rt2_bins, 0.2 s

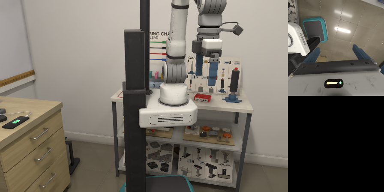R 59 -438 409, 0 0 -100, 0 -100 0, 110. Base. Camera -204 -1143 606, 9 94 -34, 100 -9 0

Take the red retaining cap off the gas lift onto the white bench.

0 128 128 128 128 128 128 0 128 130 151
